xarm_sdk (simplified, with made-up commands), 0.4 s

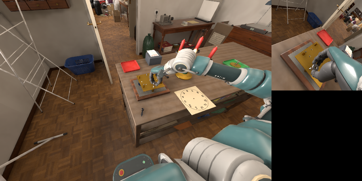R 455 -274 956, 0 0 -100, 96 28 0, 17, tips 15 30 124, 24 61 126, 6 63 125, -10 43 56, -22 42 51. Base. Head -20 50. Camera 124 -31 1353, 60 -22 -77, -34 -94 0
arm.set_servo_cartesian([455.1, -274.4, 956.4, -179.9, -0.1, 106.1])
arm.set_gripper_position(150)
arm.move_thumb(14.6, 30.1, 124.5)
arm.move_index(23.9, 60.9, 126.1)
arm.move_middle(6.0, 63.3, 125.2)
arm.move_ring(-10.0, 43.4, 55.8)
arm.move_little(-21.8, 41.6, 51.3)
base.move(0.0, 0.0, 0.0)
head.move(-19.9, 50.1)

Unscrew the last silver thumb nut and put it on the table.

arm.set_servo_cartesian([455.9, -291.0, 969.0, -180.0, -0.1, 101.1])
arm.set_gripper_position(18)
arm.move_thumb(15.6, 42.0, 121.3)
arm.move_index(22.6, 53.3, 123.5)
arm.move_middle(5.9, 57.5, 122.9)
arm.move_ring(-10.1, 43.7, 55.5)
arm.move_little(-21.4, 41.6, 51.3)
